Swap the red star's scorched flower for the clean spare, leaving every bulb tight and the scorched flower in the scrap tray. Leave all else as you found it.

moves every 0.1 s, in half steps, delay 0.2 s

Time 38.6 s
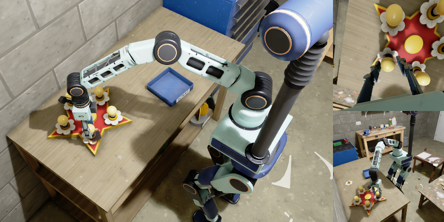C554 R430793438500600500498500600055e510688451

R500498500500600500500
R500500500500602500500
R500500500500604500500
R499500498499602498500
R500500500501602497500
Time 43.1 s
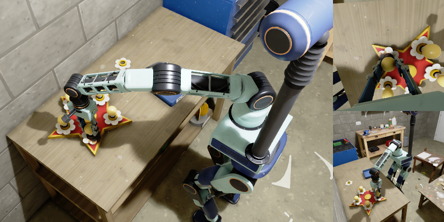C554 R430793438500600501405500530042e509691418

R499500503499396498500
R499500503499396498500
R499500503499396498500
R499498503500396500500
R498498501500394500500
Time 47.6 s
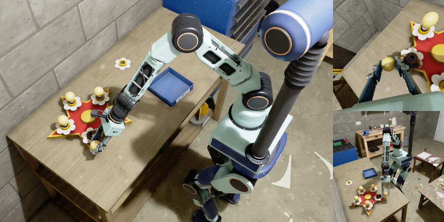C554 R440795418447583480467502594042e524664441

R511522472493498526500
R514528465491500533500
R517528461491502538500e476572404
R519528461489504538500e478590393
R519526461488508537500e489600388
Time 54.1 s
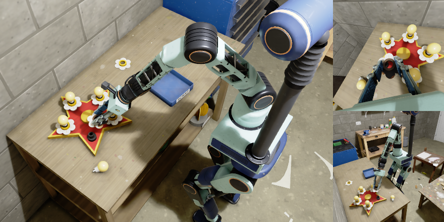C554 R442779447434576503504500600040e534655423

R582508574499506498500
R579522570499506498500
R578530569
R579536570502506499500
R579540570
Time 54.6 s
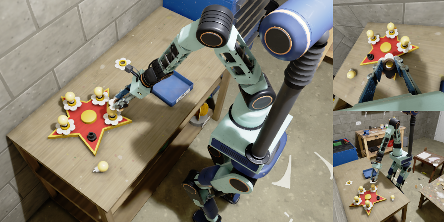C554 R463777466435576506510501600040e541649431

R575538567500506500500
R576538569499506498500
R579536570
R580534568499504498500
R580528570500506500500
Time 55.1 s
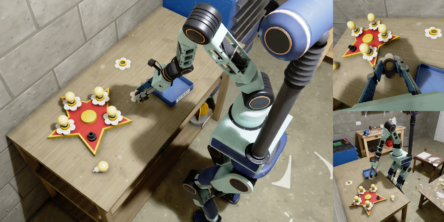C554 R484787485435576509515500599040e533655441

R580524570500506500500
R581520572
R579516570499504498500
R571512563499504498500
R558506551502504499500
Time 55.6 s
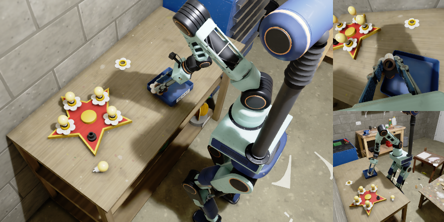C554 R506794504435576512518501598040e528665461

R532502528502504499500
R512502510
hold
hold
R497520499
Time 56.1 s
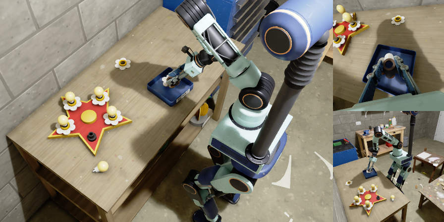C554 R518796515436576514521500598040e530669473

R497542499
R501550502
R502546499
R500536500
R500524500500500500500
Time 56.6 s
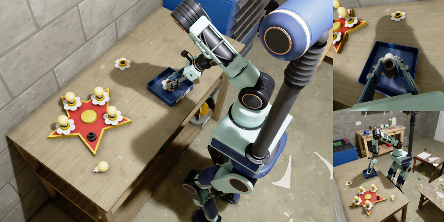C554 R518803515436576514521500598040e526676477

R502512499
hold
hold
R499502498500500500517
hold
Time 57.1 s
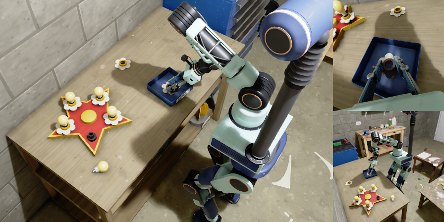C554 R518808515436576514522500598040e524682480

R500502500
hold
R500498500
R500480500
R495458504
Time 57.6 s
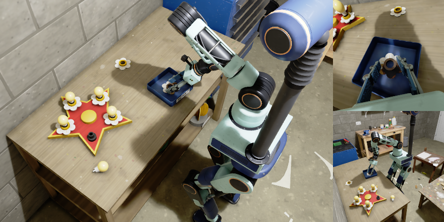C554 R518809515436575514521500598057e524682480

R476446516500508500500
R454446531501516502503
R429464544501520504500
R416486556501520504500
R409498559501520504500
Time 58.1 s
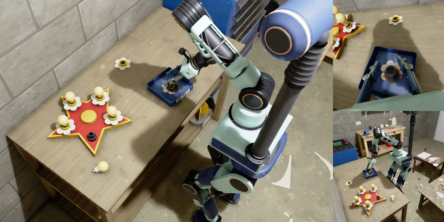C554 R513798518436575518527500596060e528671472

R411500558501520504500e475516475
R410502556503520503500e472522478
R409504559503522503500
R411506558503522503500
R413508557503520503500
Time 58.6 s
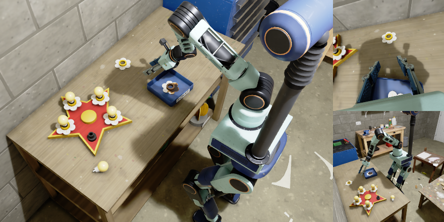C554 R489797534439573530544500590060e523672466

R412510555503520503500
R413514557503520503500
R424518548503518503500
R442518539503516503500
R466512522
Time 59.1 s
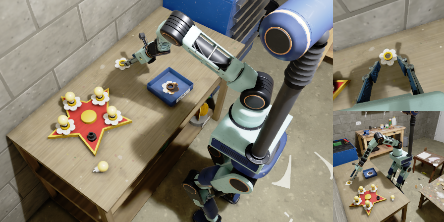C554 R464799550444571543561500579060e517682466

R490504508
hold
R500500500500500500500
R500502500
hold
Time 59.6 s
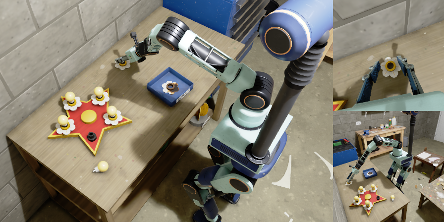C554 R456801555446570547566500575060e514687467

hold
hold
R497522503
R492540507
R494542507
R499528503
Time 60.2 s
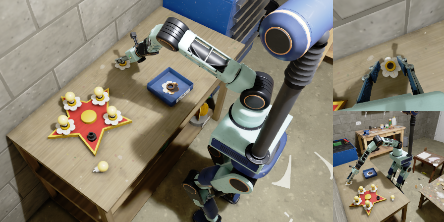C554 R456803555446570547566500575060e514689467

R502514499
hold
hold
R500500500500500500460
R500500500500500500460
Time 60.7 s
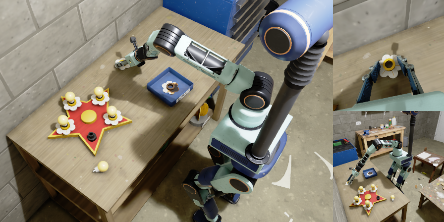C554 R455810556446570547566500575060e512695468

R500500500500500500460
R500500500500500500460
R498500501500500500490
R498500501500500500490
R500500500500500500490
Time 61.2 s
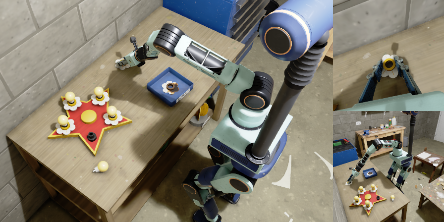C554 R455809556446570547566500575041e512695468

hold
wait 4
R500486500
R499470496
R494450472500494500500
R489438444500488500500
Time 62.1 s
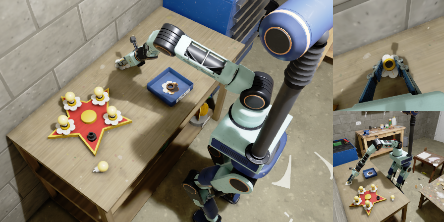C554 R455808556446570547566500575040e512694468

R485436422500484500500
R483446412499484498500
R481454407499484498500
R480456403500484500500
R480460403500484500500e526450456
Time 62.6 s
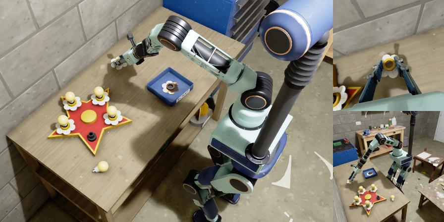C554 R452793541442570542558500581040e516679458

R480464403498484501500e527454460
R480466398498484501500
R480468398499484498500
R478468397499484498500
R478470399500484500500
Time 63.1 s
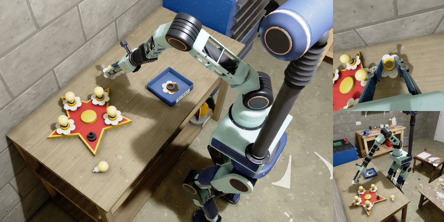C554 R447783514436569532546500589040e522666444

R481472400500484500500
R480470398500484500500
R479474396498484501500
R479482396498482501500
R479498396500482500500
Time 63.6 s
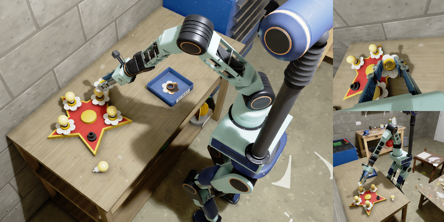C554 R442774486432570523532500595040e530658431

R479514396500482500500
R480534403500482500500
R482550408500482500500
R484564420500482500500
R487572428498484501500
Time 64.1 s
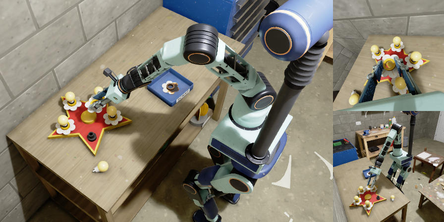C554 R437776458429570511516500599040e531658420

R490566440498486501500
R491554450500488500500e474542478
R496530472e486522491
R500510494
hold
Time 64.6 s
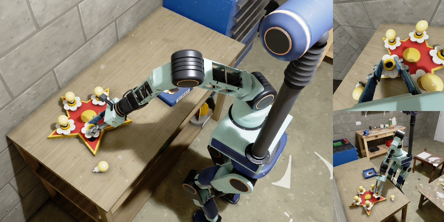C554 R433793439428570501502500600040e523671410

hold
R495504498
R490508497
R493510498
R498510501
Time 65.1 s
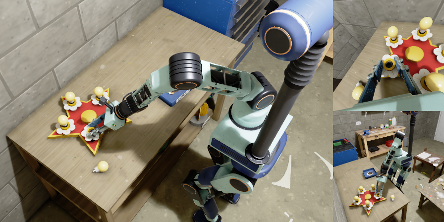C554 R433794438428570501501500600040e522673409

R500510500
R500510500
R500506500
hold
hold
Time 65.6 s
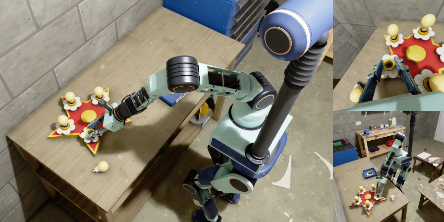C554 R432797438429570501501500600040e520675409

R500508500
R500518500
R500520500
R500512500
R502506499
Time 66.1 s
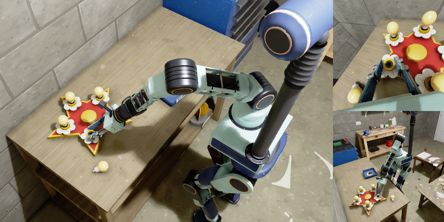C554 R432800438429570501501500600040e519677408

hold
hold
hold
R500502500500500500517
hold
hold
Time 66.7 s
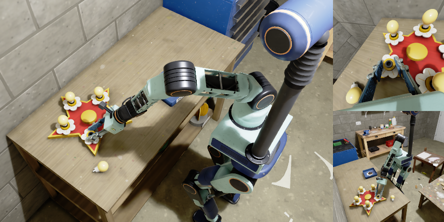C554 R432801438428570501501500600040e518678408

hold
hold
hold
R500490500500500500506
R500472500
R505462485500494504500
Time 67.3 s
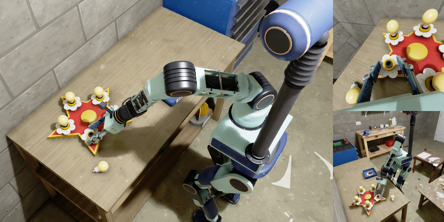C554 R432801438428570501501500600057e518679407

R516466457500482511500
R527480432499476515500
R534492416496474519500
R539504406496472519500
R540512403496472519500
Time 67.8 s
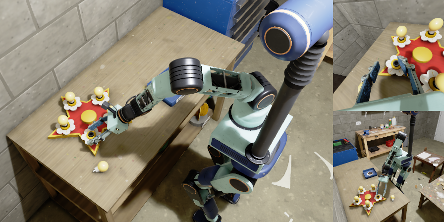C554 R435793430424565493490500600063e523674405

R535518414496474517500
R528524429495476515500e484544480
R519522454495484510500
R509512479498492505500
hold
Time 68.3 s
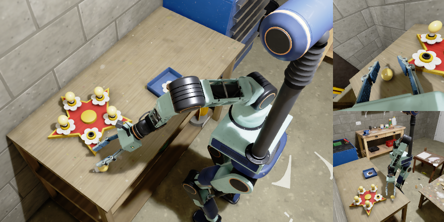C554 R445797406419551472467500594063e523682395

R500500500
hold
R500508500498500505500
R500518500494500513500
R502526499492500518500
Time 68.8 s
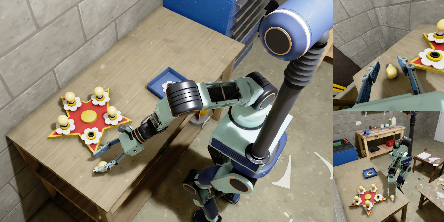C554 R446798404419548468464500593063e522685394

R502528499492500523500e478588476
R503530501494500517500e487586473
R502536499497500508500
R500534500499500503500
R501530502
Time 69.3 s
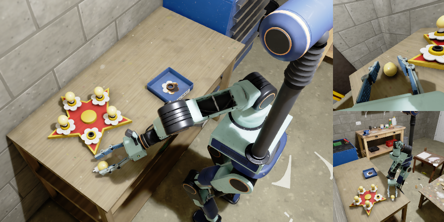C554 R447806404413534465463500593063e516702390

R502520499
hold
hold
R500500500500500500460
R500500500500500500460
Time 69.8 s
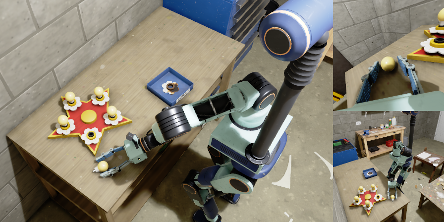C554 R447811404412533465463500593063e515709390

R500500500500500500460
R500500500500500500460
R500500500500500500460
R500500500500500500490
R500500500500500500490
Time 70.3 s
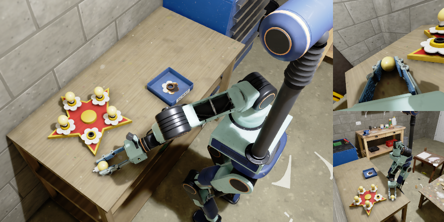C554 R447811404412533465463500593042e515709390

R500500500500500500490
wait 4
R500486500
R498474501501502497500
R497468503503510490500
R497470508505518481500
R495474515507524474500
R491478521506526472500
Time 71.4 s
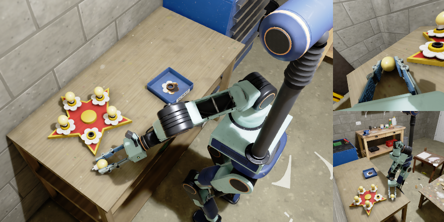C554 R446807404412536468466501594042e517703389

R489480528504524473500
R488480530504520471500
R488480530503516469500
R487478533502516467500
R488478535502514465500
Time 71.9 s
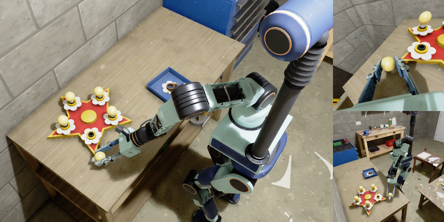C554 R444801410420559489487502599042e526680391

R488480535502512465500
R488480537500510466500
R487478537500510466500
R485474540500510466500
R485472540497510465500e481500640
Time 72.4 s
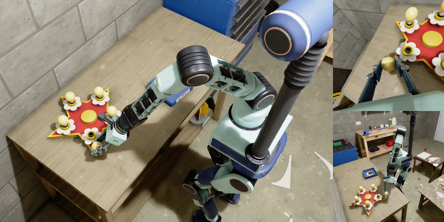C554 R441795419442581499501502600042e528665412

R485472540497508465500e479518613
R488478535497504465500e476532582
R488480535497504465500e472542556
R490478534497502465500e467550536
R490478534497500465500e463558525
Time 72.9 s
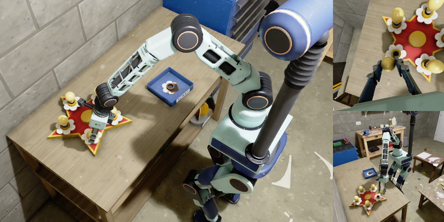C554 R436788430471596503509500600042e522666444

R490480530496498467500e461562515
R495488519497498480500
hold
hold
hold
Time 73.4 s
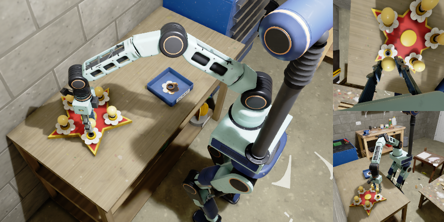C554 R433782438500600499509501600042e514680451

R487524501
R479546502
R485548501
R494530500
R500518500
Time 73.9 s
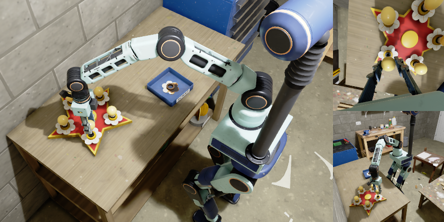C554 R431787438500600500509500600042e511684450

R500516500
hold
R500504500
hold
hold
